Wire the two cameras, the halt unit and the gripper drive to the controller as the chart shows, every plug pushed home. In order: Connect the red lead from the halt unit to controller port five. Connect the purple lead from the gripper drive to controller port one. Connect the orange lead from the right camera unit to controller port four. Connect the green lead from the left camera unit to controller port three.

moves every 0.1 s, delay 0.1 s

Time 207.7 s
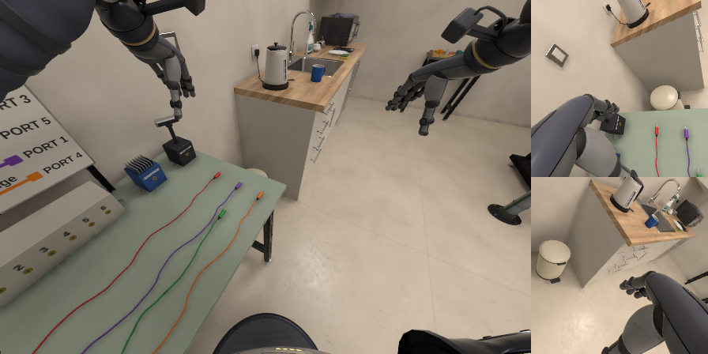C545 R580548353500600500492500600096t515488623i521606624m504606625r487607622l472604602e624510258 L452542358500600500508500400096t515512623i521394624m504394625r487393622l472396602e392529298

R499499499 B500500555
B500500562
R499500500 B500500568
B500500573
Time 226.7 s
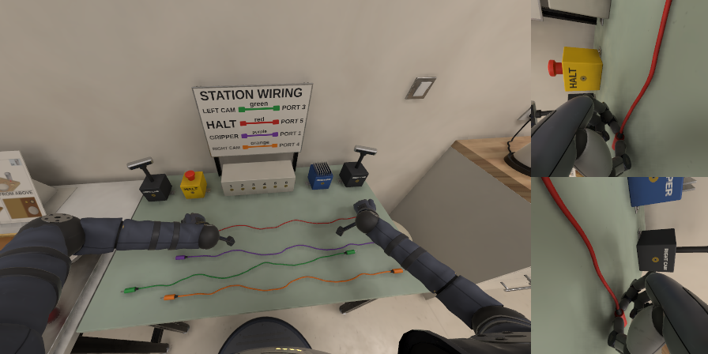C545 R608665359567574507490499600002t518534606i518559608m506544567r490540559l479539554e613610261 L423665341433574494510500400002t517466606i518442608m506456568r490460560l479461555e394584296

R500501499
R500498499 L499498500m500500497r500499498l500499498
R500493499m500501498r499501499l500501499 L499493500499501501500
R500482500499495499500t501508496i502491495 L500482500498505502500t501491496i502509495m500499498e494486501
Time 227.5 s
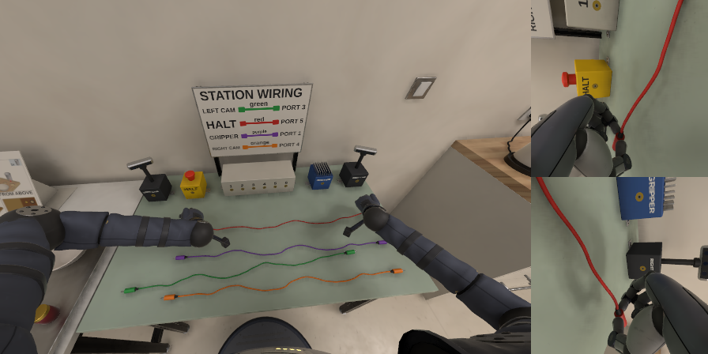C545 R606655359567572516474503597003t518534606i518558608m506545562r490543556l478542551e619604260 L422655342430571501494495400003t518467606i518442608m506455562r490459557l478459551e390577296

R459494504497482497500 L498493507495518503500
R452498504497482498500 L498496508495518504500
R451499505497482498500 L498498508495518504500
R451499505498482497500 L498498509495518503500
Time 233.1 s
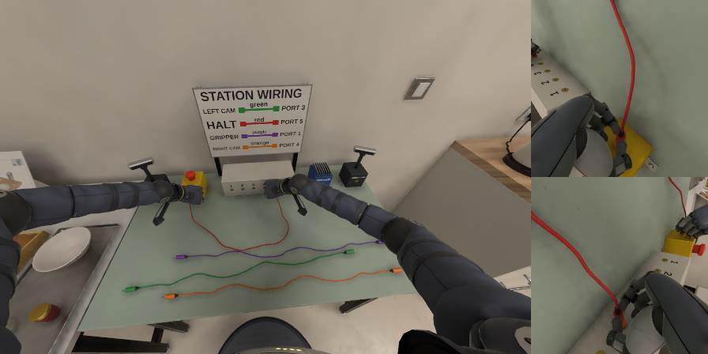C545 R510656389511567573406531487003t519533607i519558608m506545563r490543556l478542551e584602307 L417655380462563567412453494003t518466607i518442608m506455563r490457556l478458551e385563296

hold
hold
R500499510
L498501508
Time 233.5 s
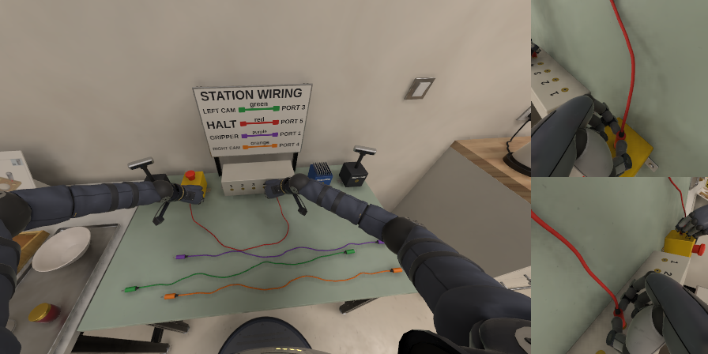C545 R510655389511567573406531486003t519533607i519558608m506545563r490543556l478542551e584602307 L418655380462563567412453494003t519466607i518442608m506455563r490457556l478458551e384563295

R500499511 L498501509
R500500510 L498501511
R501499510 L498500511
hold
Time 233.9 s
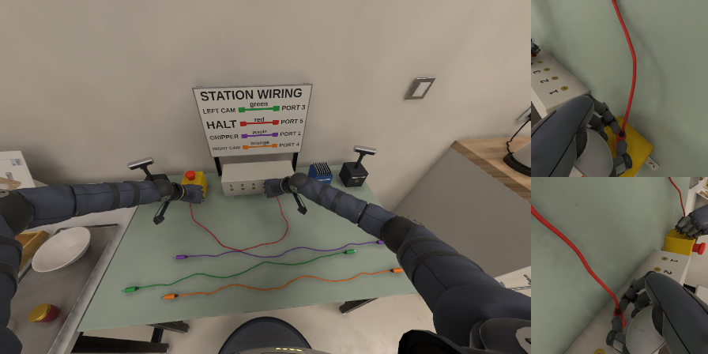C545 R510655390511567573406531486003t519534607i519558608m506545563r490543556l478542551e583602307 L417655381462563567412453494003t519466607i518442607m506455563r490457556l478458551e385563296

R501500511 L498501509e501501500
hold
hold
Rt501524484
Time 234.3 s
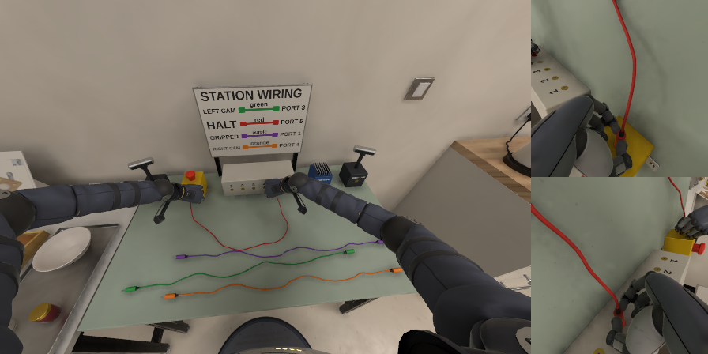C545 R510655390511567573406531486003t520534607i519558608m506545563r490543556l478542551e583602308 L417655382462563567412453494003t519466607i518442607m506455563r490457556l478458551e385564296

R501500510 L498501508
R501500505 L499501504
R502500501t500519489i503483489 L499501500t500482489i504517490
R502500500t500507497i501494497 L499501499t500493497i501506497
Rt500499500i500501500 Lt500501500i500499500
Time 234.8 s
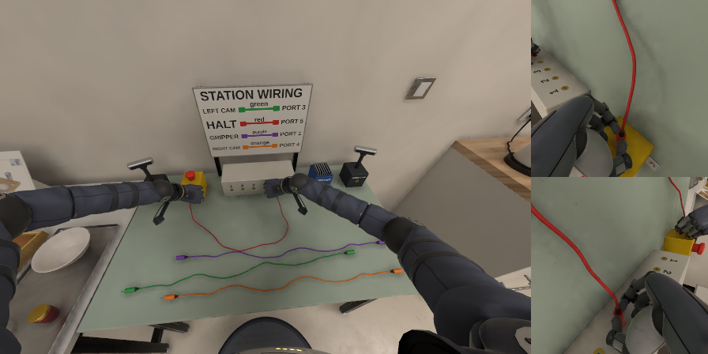C545 R510655389511567574406530487003t520534607i519558608m506545563r490543556l478542551e584602306 L418655380462563568412453494003t519466607i518442608m506455563r490457556l478458551e384564294

Rt500497500i500502500 Lt500502500i500498500
Rt500496501i499503500 Lt500504500i499497500
R500501501t500495500i499504499 L499501500t500505500i499496500
Rt499494500i499509499m500499505r500498504l501498504 Lt499506500i499492500m500501505r500500503l501501504
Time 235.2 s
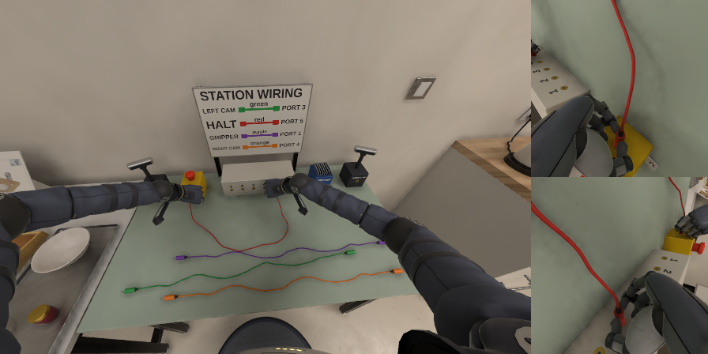C545 R511655389511567574406531487007t520531607i518561608m506545563r490543556l478542551e584602306 L417655380461563567412453494007t519470607i518440608m506455563r490457556l478458551e384564293

Rt498496500m500498507r500499504l500499503 Lt499504500m500502507r500501504l500501503
Rt498498499i499504500m500498508r500498507l501498505 Lm500502507r500502507l501502506
R500499500m500500506 Lt499500500m500500506r500501504l500501503
Rm500500504r500500504l501500502 Lr500500504
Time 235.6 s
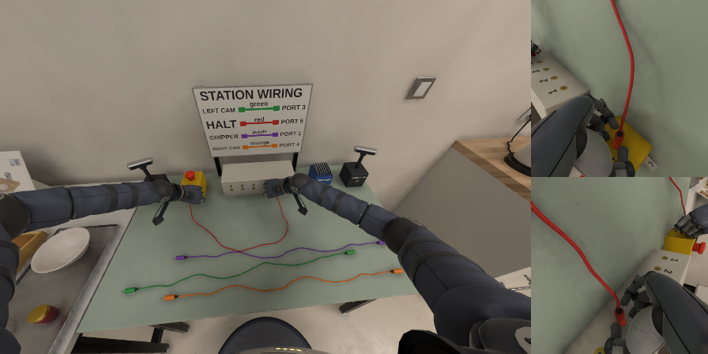C545 R511655389511567573406531487014t518526607i517568607m506543571r490541562l478540555e584602306 L417655380461563567412453494014t518474607i517432608m506457570r490459561l478460556e384564293

Rr500500502l500500502 Lm500499503r500500502l500500502
R500499499r500500502 L500499499r500500502
R501495497l500500502 L501495497r500500502
R502490494r500500502 L501489495l501500502
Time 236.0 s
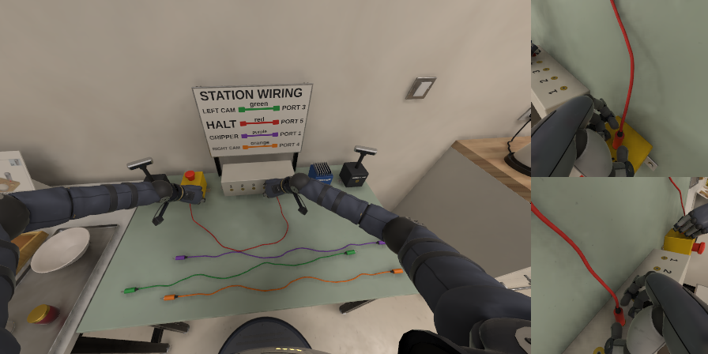C545 R511655389511567573406531487014t518526606i517568607m506543574r490540565l478539558e584602305 L417655379461563567412453494015t517474607i517432608m506456574r490459564l478461558e384564293

R503484490l501500502 L501483491r500501501
R504480486500502500500 L502481485501498499500
R513482482500506501500 L503483480502493498500
R523487480501511502500 L503488476502488497500
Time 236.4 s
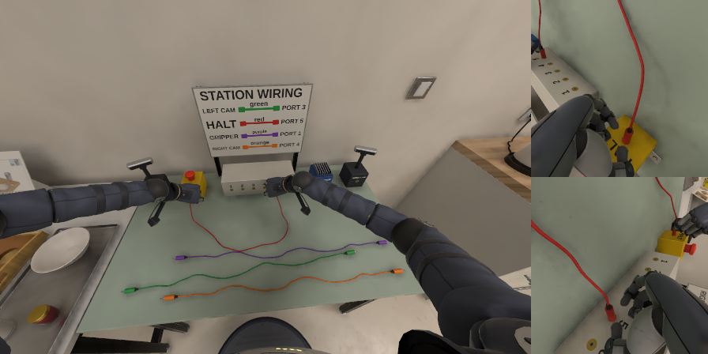C545 R512648384513567573405531489014t518526606i517568607m506543574r490541566l479539560e588601304 L418648375461563567412454491015t517474607i517432608m506456574r490460566l479461560e380561289

R532494479502515503500 L504493476504485496500
R536498479502517504500 L504497478505483496500
R538501479502517504500 L503500479504482496500
R538501480502518503500 L503501480504483496500
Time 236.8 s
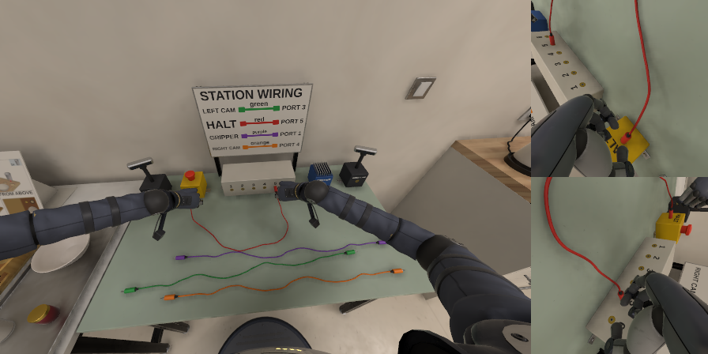C545 R527645375525566571404525510014t518526606i517568607m506543574r490541566l479539560e599603295 L419646365450562560414460469015t517474607i517432608m506456574r490460566l479461560e374567280

R538502480501518503500 L504501480504483496500
R537501480502518503500 L504501479505483496500
R538501479502518503500 L503501479505483496500
R538501479502518503500 L503501479504483496500
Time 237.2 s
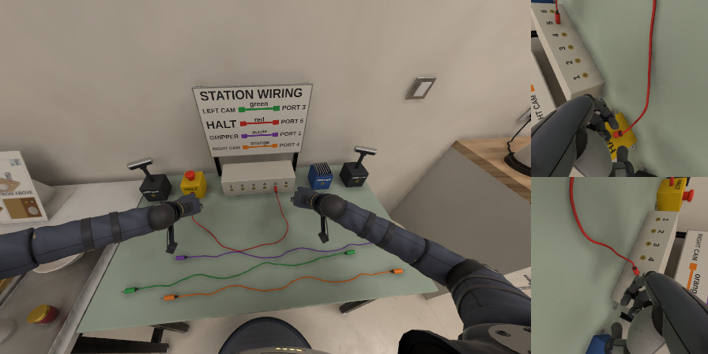C545 R543646366539566564409520536014t518526606i517568607m506543574r490541567l479539560e608605282 L420646356440562550422468446015t517474607i517432608m506456574r490460566l479461560e373574275

R538501480502518503500 L503501479504483496500
R538502480502518503500 L504501479504483496500e503510499
R538501480502518503500 L503501479504483496500e504509501
R538501480502518502500 L503501480504483497500
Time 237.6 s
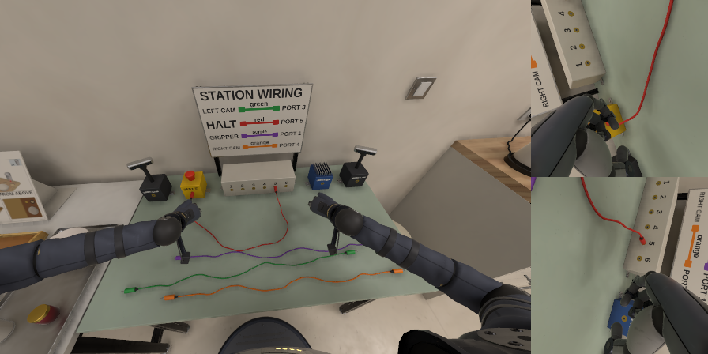C545 R560646357551567554420514559014t518526606i517568607m506543574r490541567l479539560e616604269 L421646346433564538436476426015t517474607i517432608m506456574r490460566l479461560e373579273

R538501481502518503500 L503501479504483497500
R538501481502518503500 L503501479504483496500
R539501480501518503500 L503500480504483496500
R539501480501518503500 L503501480504484496500
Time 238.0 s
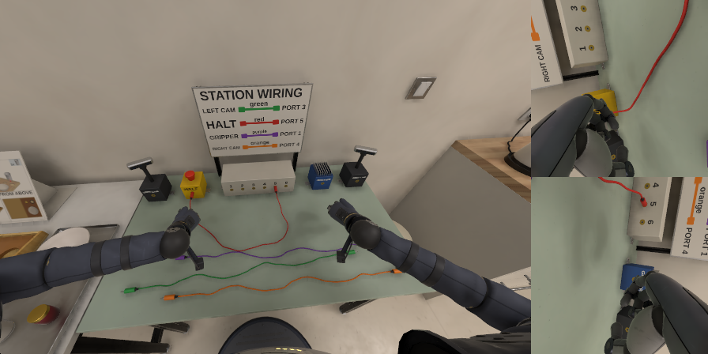C545 R577647348561568541438509578014t518526606i517568607m506543574r490541567l479539560e622600259 L422647337429566524456485412015t517474607i517432608m506456574r490460566l479461560e375584273

R539501480502518503500 L503501480504484496500
R538501481502518502500 L502502479504483497500
R538502481502518503500e511480488 L502503479504483497500
R537504482502517503500 L502506479504483496500
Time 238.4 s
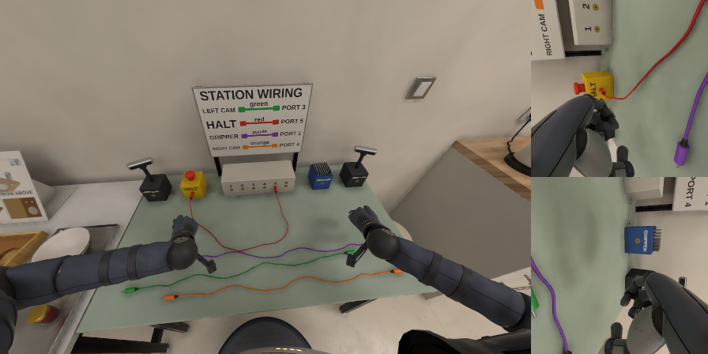C545 R594647339566571526460504592014t518526606i517568607m506543574r490541567l479539560e627593251 L423647328428569511478492403015t517474607i517432608m506456574r490460566l479461560e378590272

R533512484501517503500 L502511479504483496500
R528518486501517503500 L502516479504484497500
R520519490501514502500 L502518483503487497500e509514499
R512516494501510501500 L501515489502491498500
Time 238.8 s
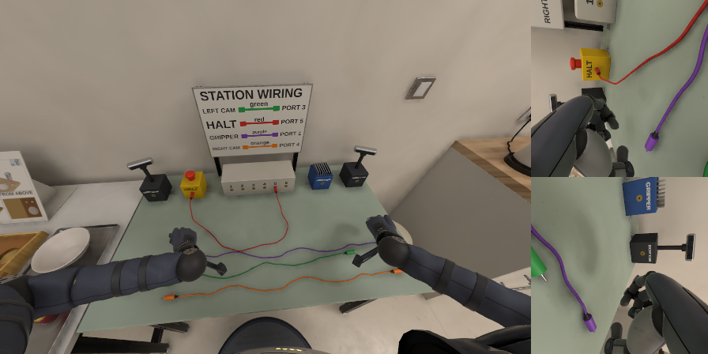C545 R607653332567574511483500599014t518526606i517568607m506543574r490541567l479539560e630588246 L424653318432573498501499400015t517474607i517432608m506456574r490460566l479461560e382597271

R506509498 L500509494
L500503498500499500500
R500500500500500500500
L500500500
R500501499 L500502500
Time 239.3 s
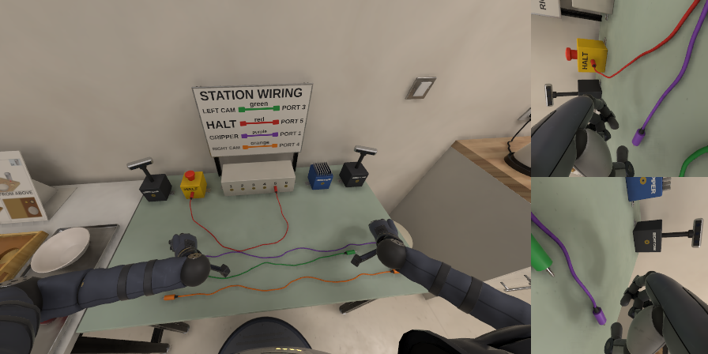C545 R609656331567574507490500599014t518526606i517568607m506543574r490541567l479539560e628591245 L424656316433574495507500400015t517474607i517432608m506456574r490460566l479461560e383599271

R499508497500501500500 L500509500
R499516496500503500500 L500517499
R500517497 L499518499
R500514498 L499514500t500499500i500501500
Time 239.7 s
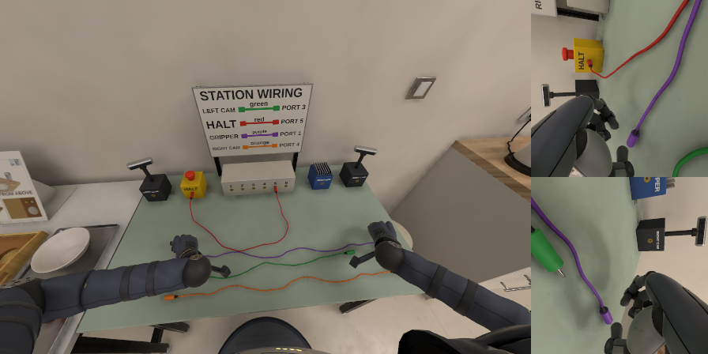C545 R609660330567574506492500600014t518526606i517568607m506543574r490541567l479539560e626594244 L424660316433574495507500400015t517474607i517432608m506456574r490460566l479461560e384601270

R500512499t500503499i501497499r500500499l500500499 L500511500
R500510500t499500500i500500501l500499500 L501510499
R500506500t500504499i501497499m500500499l500500499
Rt500499501i500500501m500500501l500500501 L500502500
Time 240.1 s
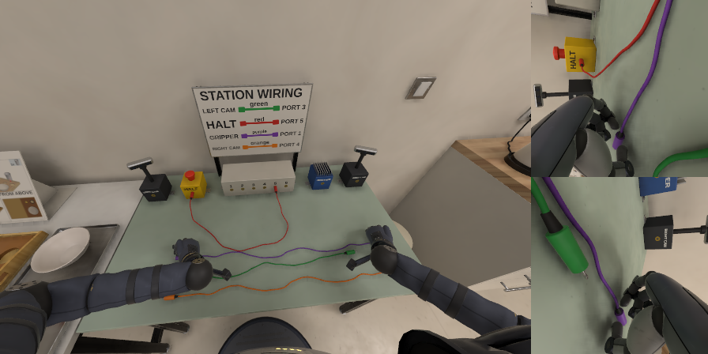C545 R609665330567574505492500600012t517527606i518567607m506543574r490540566l479539559e624598243 L424665316433574495507500400014t517473607i517433608m506456574r490460566l479461560e385603269

Rm500500501 Lt501500500
Rt500502501i500497501 Lt501497500i500504500
Rt500504501i500496501 Lt501496500
Ri500495500 Lt501496500i501505500
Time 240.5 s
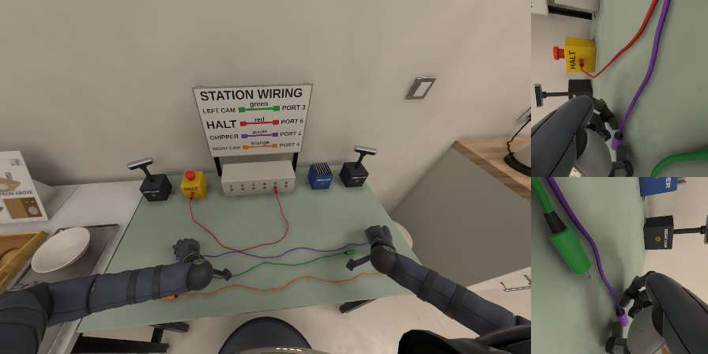C545 R609665330567574506492499600010t517529606i518565608m506543574r490540566l479539560e624598243 L424665316433574496507501400012t517472606i517434607m506456574r490460566l479461560e385603270

Rt501503500i501495500 Lt501497500i501505500
Rt501502500i501495500
Rt501502500i501495500 Lt501498500i501504500
Rt500502500i500495500 Lt500498500i500504500
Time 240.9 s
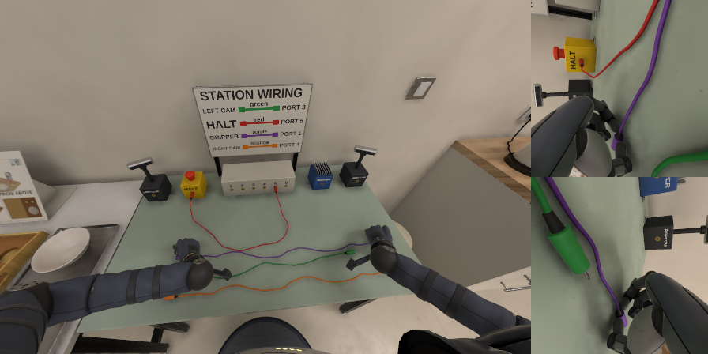C545 R609665330567574506492499600004t517533606i518560608m506543574r490540566l479539560e624598243 L424665316433574496507501400006t517468606i518438607m506456574r490460566l479461560e385603270

Rt501499500i500499500 Li500504501
Rt501503498i501497498m500500499r500500499l500500499 Lt500497501i500504501
Rt501507496i501493496m500500497r500500497l501500497 Lt501500499i500501499
Rt502510495i502491495 Lt501495497i501505497m500500497r500500498l500500498
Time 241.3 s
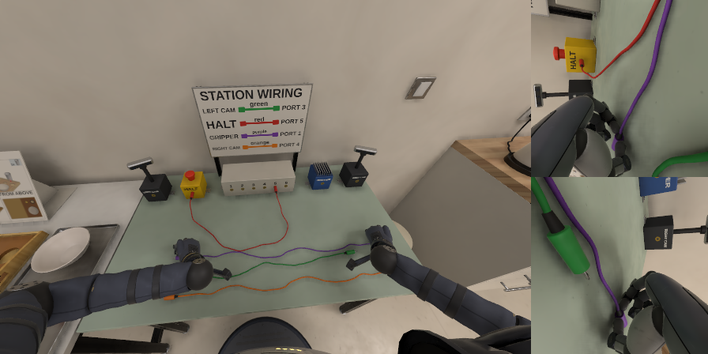C545 R609665330567574506492499600003t517533606i519559607m506543574r490540565l479539559e624598243 L424665316433574496507501400003t517467607i518441608m507456574r490460566l479461560e385603270

Rt501509496m500500497r500500497l501500497 Lt502491495i502508495r500500497
Rt501510496i502489495m500500497r500500497l501500497 Li502509496m500500497l501500497
Rm500500497 Lt502491496i502510496m500500497r500500497
Rm500500497r500500497l500500498 Lt501491496m500500497r500500497l501499498
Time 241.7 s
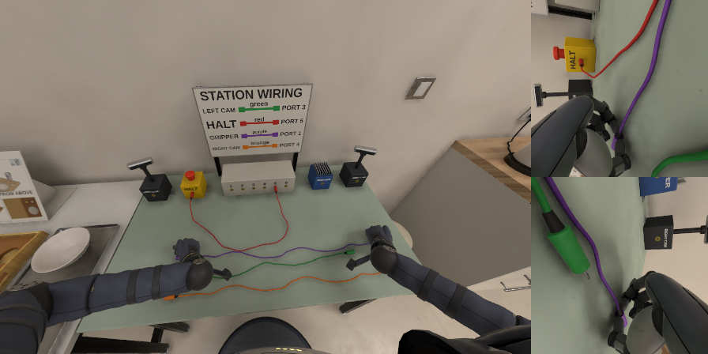C545 R609665330567574506492499600002t517534606i519559607m506543570r490540561l480539555e624598243 L424665316433574496507501400002t517466605i519441607m507456571r490460563l479461557e385603270

Rt501510495m500500497l500500498 Lt501490496m500500497r500500497l500500498
Rm500500497r500501497l500500498 Lm500500497r500500497l500500498
R500501499
R500498499m500500497l500501498 L500499499m500500497r500499497l500499498
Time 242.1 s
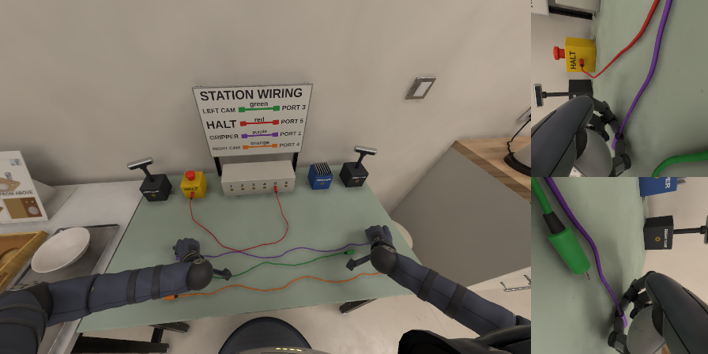C545 R609665330567574506492499600002t517534606i518558608m506543566r491541558l479539553e624598243 L424665316433574496507501400002t517466606i519441607m507456567r491460560l479460554e385603270

R500493500m500501498r499501499 L499494499
R501482500499495498500t501508496i502491495m500501498r499501499 L499483500499504501500
R500474500497489497500t501505498i501494497r499501499l500501499 L500474500498510501500t501494496i500507496m500499498r499499499l500499498
R496473503496485496500t501504498i501495497m500501499r500501499 L504474502497515502500t501497498i500505498r499499499e488481503
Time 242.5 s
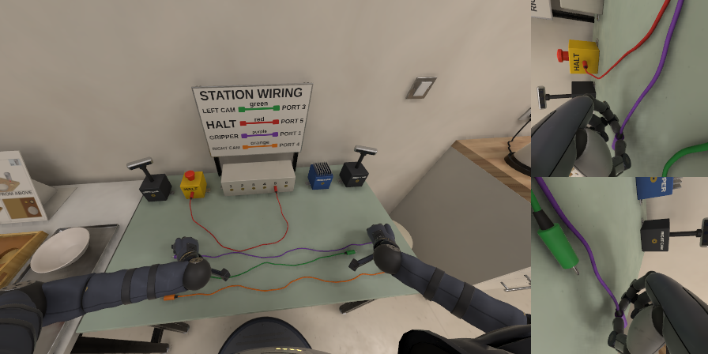C545 R609660329568573508487501599002t517534606i519558608m506544563r490542557l479540551e626595243 L424660316432573498503499400002t517466606i519441608m507456564r491459557l479459553e384601269

R491479507496483496500t500504498r500501499 L507478507497517502500
R487487513496482496500l500501500 L512486514497517503500i501504498r500499499
R483493518496482496500 L516493520497518503500t500496498r500498499
R481497521496483496500 L519498523496518502500
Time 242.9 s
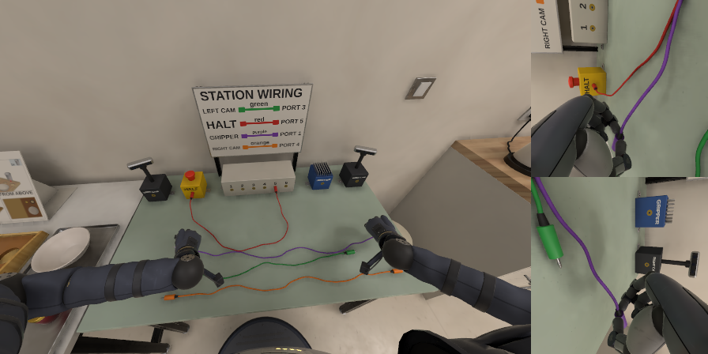C545 R605652334569570521463508593003t518534606i518558608m506545563r490543556l478542551e632584247 L428652321431571511479495402003t518466606i519441608m507455563r490458556l478459551e380595271

R480499522496482496500t500506497i501493497 L520499524496518502500t500495498i501505498
R480500522496482495500t500507497i501492496 L520499524497518502500t501494497i501506497
R480500522496482496500t501508496i502491495 L520500524497518502500t501493497i501507496
R479500522496482496500t501509495i502490494 L520500524497518502500t501492496i501508495e505491515
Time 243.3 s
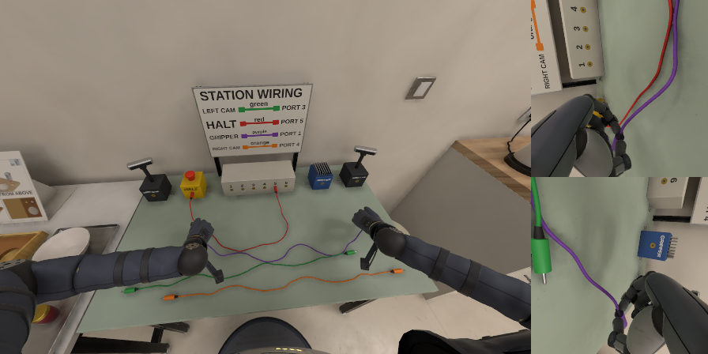C545 R596652344566566534442517580003t517534606i518558608m506545563r490543556l478542551e630587252 L436652331433569526454488412003t518466606i519442608m507455563r490457556l478459551e382593276

R480499522496482496500t501510495i502489494 L520500525497518501500t501491496i502509495e504489515
R480500522495482496500 L519500525497518501500t501490495i502510494
R480500522495482496500 L519500524497518502500
R480500522496482496500 L519500524497518502500t501489495i502511494
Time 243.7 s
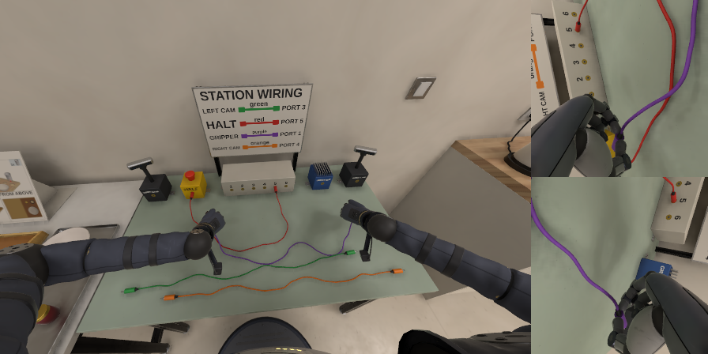C545 R588652354560565546425526560003t518534606i518558608m506545563r490543556l478542551e628589259 L445652342439569540433483428003t518466606i519442608m507455563r490457556l478459551e384589282

R480499522496482496500 L519500524497518502500i502511494
R480499522496482496500 L520499525497518502500
R480499522496482496500 L519499525496518502500
R480500523496481496500 L519500525496518501500
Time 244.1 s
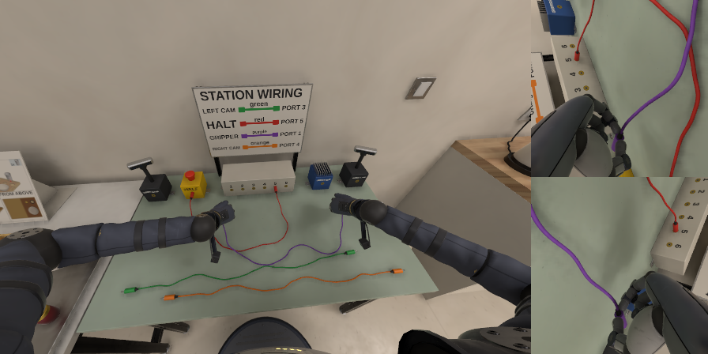C545 R579652364551565557414535537003t518534606i518558608m506545563r490543556l478542551e625591269 L454652353449569551417477449003t518466606i518442608m507455563r490457556l478459551e388585289

R482500523496481496500 L517501525497518501500e511484518
R484502524496482496500 L515502527497518502500
R486503526496483495500 L511503528497517502500
R491505528496484496500 L505505527497516502500
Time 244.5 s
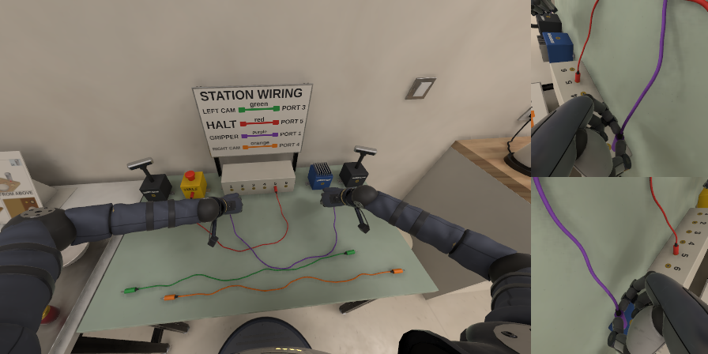C545 R571652374538565565410542511003t518534606i518558608m506545563r490543556l478542551e620591279 L461653365461570560408472473003t518466606i518442608m507455563r490457556l478459551e392579296

R495506527496485497500 L500506526497514501500
R497505521497489497500 L498506521498510501500
R498504514499493498500t500509496i502491495 L498504514499507500500
R499502507500496499500t500505497i502494496 L499501506499504500500t501490495i502509495
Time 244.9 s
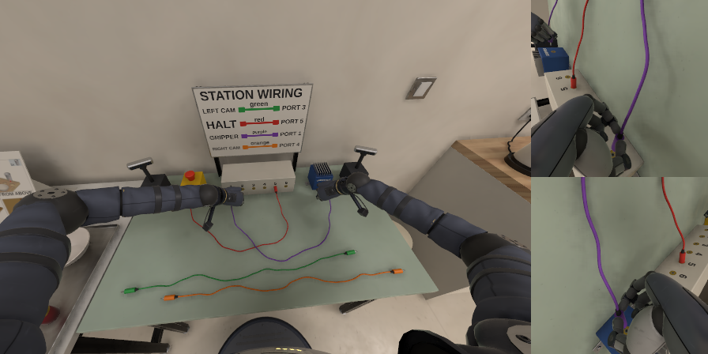C545 R568655384529567568412546492003t518534606i518558608m506545563r490543556l478542551e614591289 L462655375471572563405469491003t518466606i518442608m507455563r490457556l478459551e398572303

Rt500504498i501495497 L500499502t500494497i501506497
Lt500495498i501505497
hold
hold
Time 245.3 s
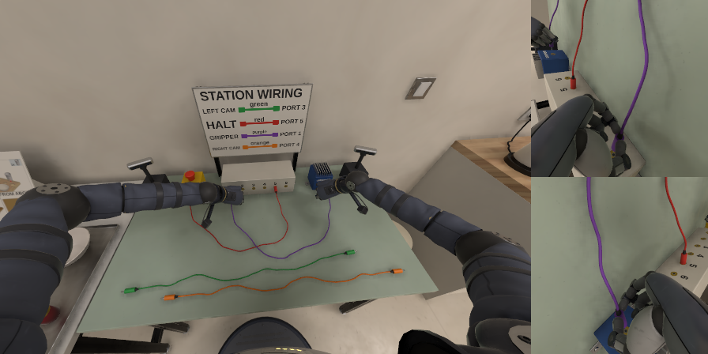C545 R568655386528567569412547490003t518534606i518558608m506545563r490543556l478542551e612591291 L462655376472572564405469493003t517466606i518442608m507455563r490457556l478459551e399570304

hold
L499500499
hold
hold
hold
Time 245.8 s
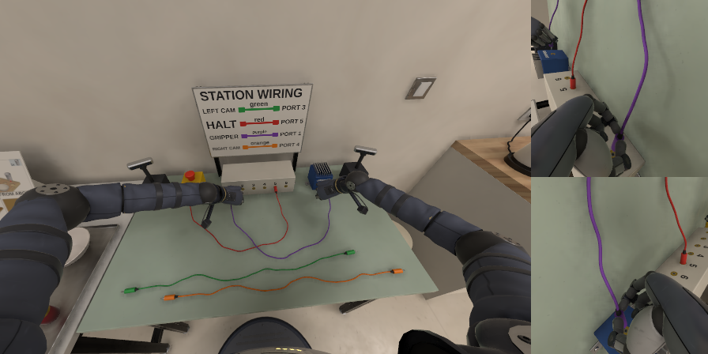C545 R568655386528567569412547490003t518533606i518558608m506545563r490543556l478542551e612591291 L462655376472572564405469493003t517466606i518442608m507455563r490457556l478459551e399570304

R500500502499499500500 L500500501498501500500
R499500504 L499499503497501500500
R499500506 L499498505498501500500
R500500505 L499500505
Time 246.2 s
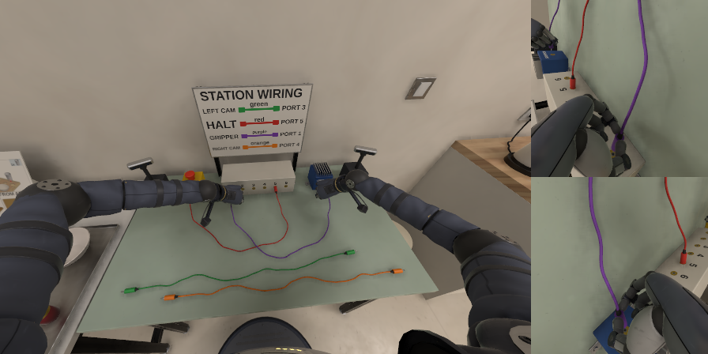C545 R568655387527567569412547489003t518533606i518558608m506545563r490543556l478542551e612591292 L461655377473574562405469495003t517466606i518442608m507455563r490457556l478459551e400568305

R500500504 L500499505
R500500503 L500500504
R499501503 L500500503
R499501503 L500501503
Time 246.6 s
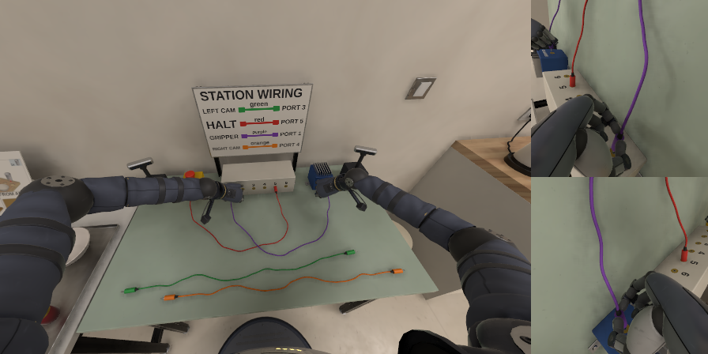C545 R568655389527568569412547489003t518533606i518558608m506545563r490543556l478542551e610592293 L461655379473574562405469496003t517466606i518442608m507455563r490457556l478459551e402567306

R499500504 L500500504
R499500505 L500500504
R499500505 L500500505
R500499504 L499500505i501506497
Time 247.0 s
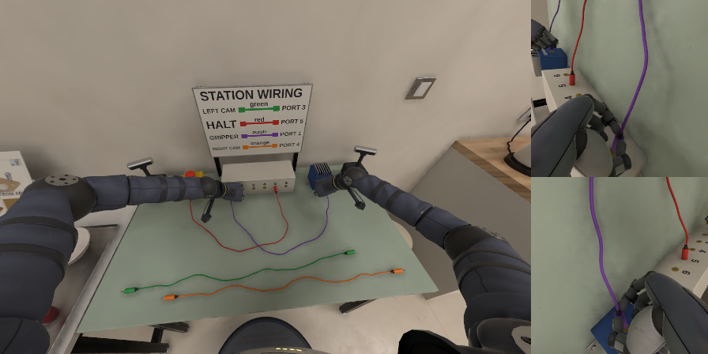C545 R567656390527568568412547489003t518533606i518558608m506545563r490543556l478542551e609592294 L461656380473574562405469496003t518466606i518442607m507455563r490457556l478459551e403567307

R500499504t499504498i501494497 Lt500493497i502507497
Rt499506497i501493496 Lt500492496i502508496
Ri502492496 L500500503t500491496i502509495
Rt500508496i502491495 L500500503t500490496i501510495
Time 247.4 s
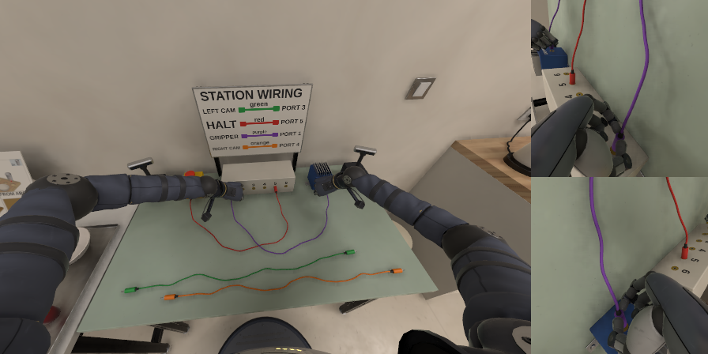C545 R567655391527568568412547489003t518534606i518558608m506545563r490543556l478542551e608592295 L461655381473574562405469496003t518466606i520442607m507455563r490457556l478459551e403567308

Rt500509496i502490495 Lt500489495i501511494
Rt500510496i502489494 Lt499489495
R500501502t500512494i502487492 Lt500486493i502513492
R500502503t501520489i503481487m500500501r500500501 L499501503503501500500t501479488i504519487r500500501
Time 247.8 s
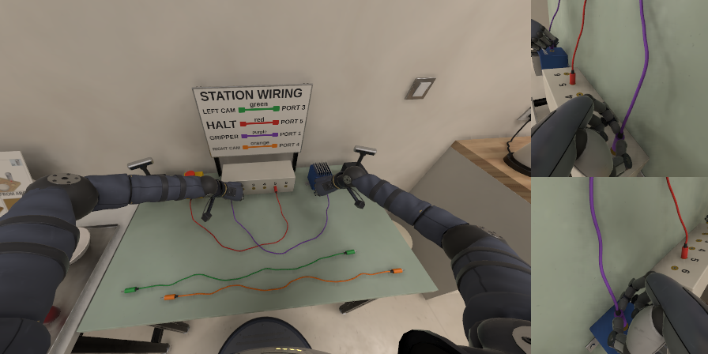C545 R567655391527567569412547489003t518534606i520558608m506545563r490543556l478542551e608592295 L461655381473574562405469496003t519466606i519442607m507455563r490457556l478459551e404567308

R499502504t502522487i502480485 L499501504505502500500t501477485i504521485
R498502506t502523486i503478484r500501500 L498501504t501476485
R498501507m500500499 L498500505r500500499
R498500507t503523485 L498500506
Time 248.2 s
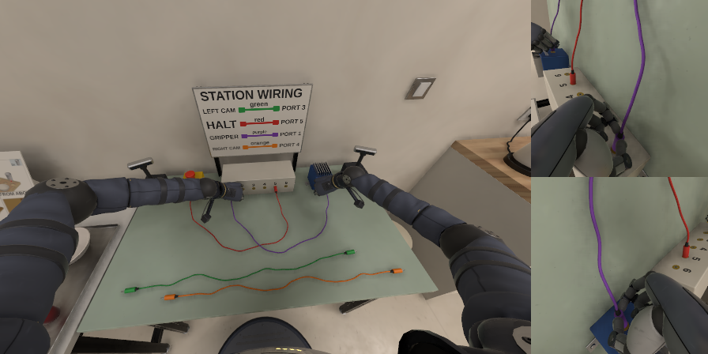C545 R567656392527567568412547489003t518534607i519558608m506545564r490543556l478542551e608593296 L461655382474571565405469496002t518466607i519442607m507455563r490457557l478459551e402569307

R499500508 L499500507
R499501509 L498500508
R499501509 L498500508
R500500509
